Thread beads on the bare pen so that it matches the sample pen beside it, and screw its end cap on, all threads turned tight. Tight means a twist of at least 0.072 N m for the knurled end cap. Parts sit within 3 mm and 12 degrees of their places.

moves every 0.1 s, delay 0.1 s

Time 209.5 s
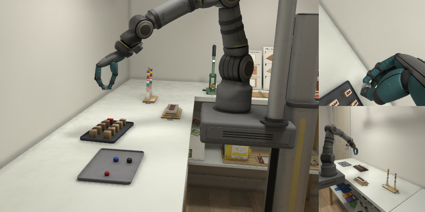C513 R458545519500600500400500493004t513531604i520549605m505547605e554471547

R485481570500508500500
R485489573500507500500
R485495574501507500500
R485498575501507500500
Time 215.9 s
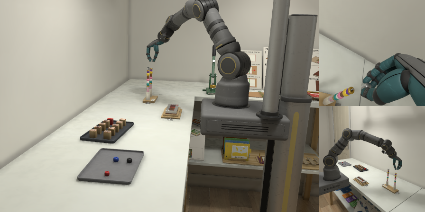C513 R492543687500600500415500552004t512531604i519549605m505547605e546480606

R497500480 B500485500
R497500481 B500485500
R497500481 B500486500
R498500483 B500487500
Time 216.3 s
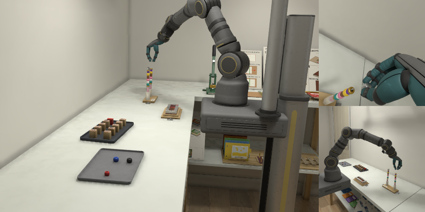C513 R492542688500600500415500552004t512531604i519549605m505547605e549478608

R497500484 B500489500
R498499486 B500490500
R498500487 B500491500
R498500489 B500493500
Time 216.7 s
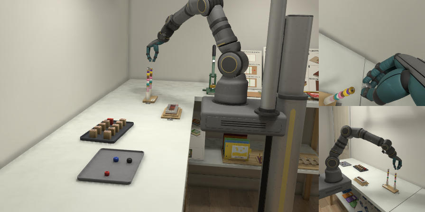C513 R492542687500600500415500552004t512531604i519549605m505547605e551476609

R498500492 B500495500
R498500493 B500496500
hold
hold
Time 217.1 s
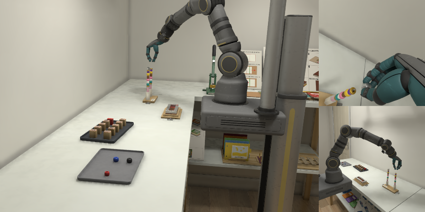C513 R492543687500600500415500552004t512531604i519549605m505547605e552475609

R500499499t502511497m500493497
hold
hold
hold
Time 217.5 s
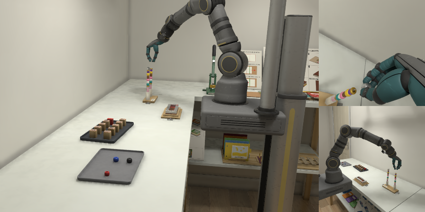C513 R492542686500600500415500552004t513530605i519549605m505547605e552475609

R498507500t501513495m500494497
R497514500
R497519500
R498518500
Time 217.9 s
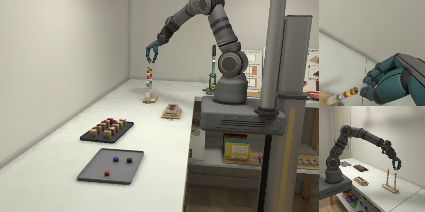C513 R491546686500600500415500552004t513531604i519549605m506547605e551476610

R499514500
R499510500
R499507500
R500506500t500512496
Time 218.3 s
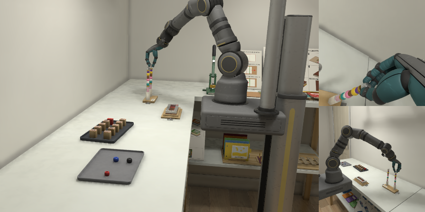C513 R491550686500600500415500552004t513531604i519549605m506547605e550476611

R500504500
hold
hold
R499501500500508500500
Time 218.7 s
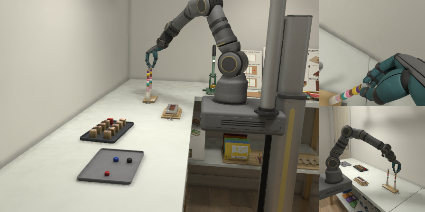C513 R491550686500600500415500552004t513530604i519549605m506547605e550476611

R498501499500517500500
R498502499499534500500
R498502499499547499500
R498502500499557500500e456516458
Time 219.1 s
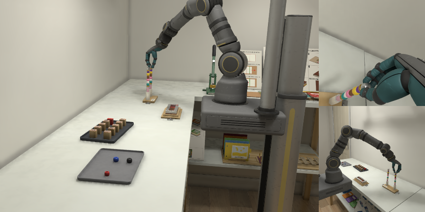C513 R491551686500600499433501574005t513530605i519548605m506547604e548476606

R497501500501562500500
R497499501502564500500i499494498m499496499
R496498501502564499500
R496498501502564499500
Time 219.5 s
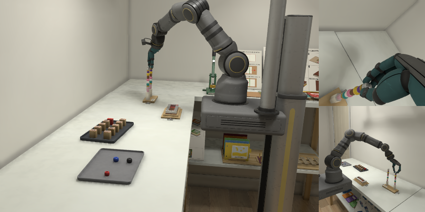C513 R490551687499600498503502600004t512530604i520548605m505547605e530487593

R497498501502561499500
R498499500502545499500
R499500500501527499500
hold
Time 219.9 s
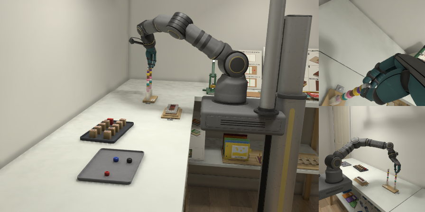C513 R490551687500600500547500589004t512530604i520548605m505547605e519500594

hold
hold
hold
R499499500500499500500t501510497i499495498m500496498
R499499499500495500500t500503499i500498499m500499499
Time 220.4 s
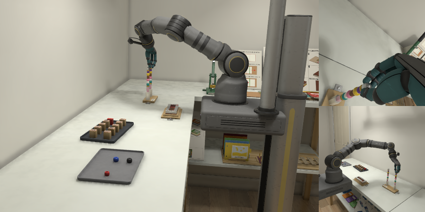C513 R490551687500600500550500587004t512530604i520548605m505547605e518501595

R499498499500476500500t500499500i500501500m500501500
R500499500500454500500t500499500i500501500m500501500
R502500500500437500500t500498500i500502500m500502500
R503502500500429500500t500498500i500502500m500503500
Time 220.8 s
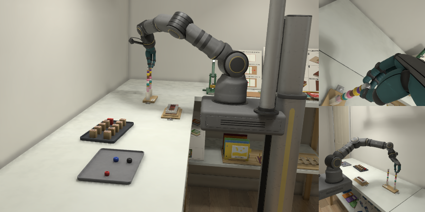C513 R489550687500600499523501597008t512528605i520550605m505548605e525492592

R502502499501427501500t500496500i500504500m500505500
R501500499501427501500m500503500
R500495500502428502500i500502500m500503500
R499491501503428502500
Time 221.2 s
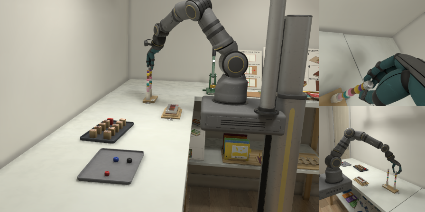C513 R490552686502600497439504579016t512525605i520554605m505552605e545477605

R499491502502427503500
R498493502501425503500e505518548
R498496503500424503500e493530552
R499498502499425503500t500503500i500499500m500499500
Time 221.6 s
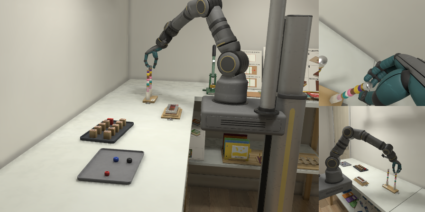C513 R490550687502600501401502511016t512524605i520554605m505554605e549481620

R500500501499442503500t500506500i500496500m500496500
hold
R502500500t500506500i500496500m500496500
R501500500499496500500t500506500i500496500m500496500
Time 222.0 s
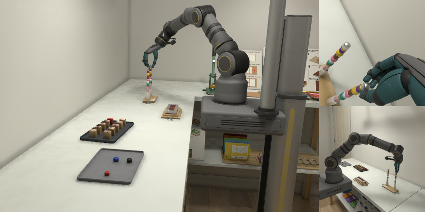C513 R490550687500600501407500463009t512529605i520551605m505550605e547489630

R502500499499505500500t500500499i500501500m500496500
R503500498500515500500t501503499i499499500m500499500
R502500497500532500500t501509497i499496499m500498499
R501500497500549500500t501513496i499494498m500498498
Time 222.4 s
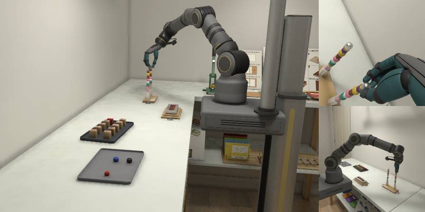C513 R491550687500600500405500470007t512530605i520551606m505548605e548486627

R500500498500561500500t501511496m500497498
R500500499500568500500t502511496m500495497
R500500499500570500500t503512496i499494498
R499500499500569500500t503513496m500494498
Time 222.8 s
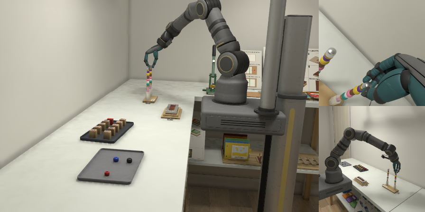C513 R491551686501600500406501534004t512532604i520550605m505549605e551477613

R498500500500569501500e471501454
R497500501501569501500i498493498m499494498
R497499501501570500500
R496497502502571500500
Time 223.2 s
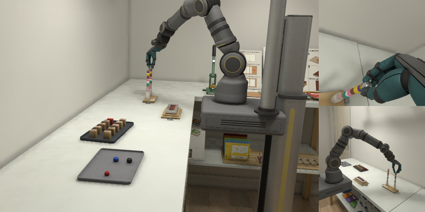C513 R491551686500600497455503589004t513532604i520550605m505548604e540479599

R496496502503572499500
R496497502503571499500
R497498500503556498500
R498499500502535498500
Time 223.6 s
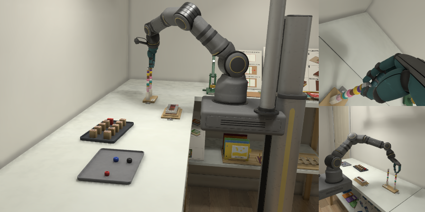C513 R490550687499600498529502596004t513532605i520550605m505548605e522496593

hold
hold
hold
hold
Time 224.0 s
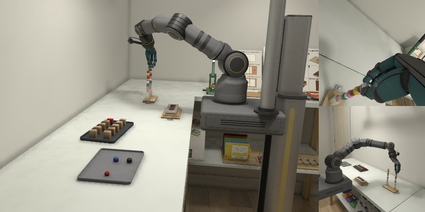C513 R490550687500600500549500587004t513532604i520550606m505548605e519500595

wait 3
Rt501512495
R501499501
hold
hold
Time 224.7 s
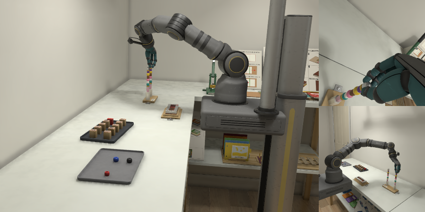C513 R490550687500600500549500587004t512532604i520550605m505548605e519500595

hold
Rt501511496
R501500501500496500500t500505499i500497499m500498499
R501500502500477500500t500499500i500501500m500501500
R502500501500454500500
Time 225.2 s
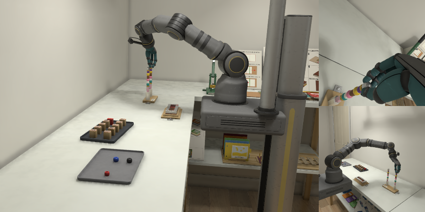C513 R490550687500600500544500590006t512531605i520550606m505549605e520499594

R502500501500437500500t500499500i500502500m500502500
R502502500500429501500t500498500i500502500m500503500
R502502500500428501500t500497500i500504500m500505500
R501500500501429501500t500496499m500503500
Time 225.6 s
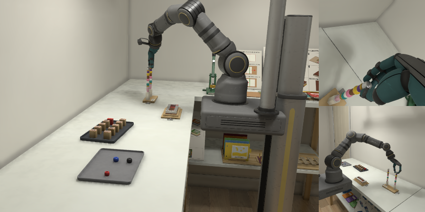C513 R491552687501600497474503597011t512528605i520553606m505552605e536482598

R500495500502430501500i500502500
R499492501503431502500t500497500i500499500
R499492502502430503500m501501500e521505543
R498494502501427503500i500499500
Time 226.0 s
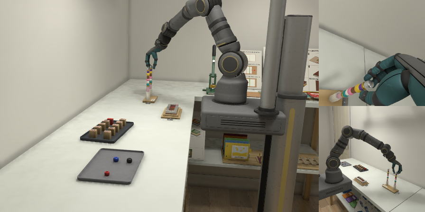C513 R491551687503600499415503552016t512525604i520554606m505553605e550477612

R498496502500425503500
R498498502499424503500i500498500
R500499501499438502500t500505500i500494500m500496500
R502500501499461502500
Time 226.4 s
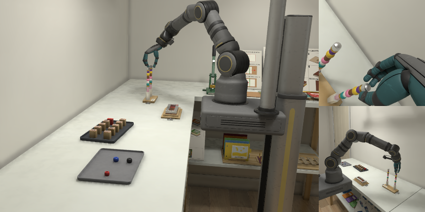C513 R490550688501600501403501476015t512525604i520552606m505554605e548486628

R502500500t500505500i500494499m500496500
R501500500499495501500t500505500i500493499m500495500
R500500498499504500500t501500500i500499499
R501500496499513500500m500495500
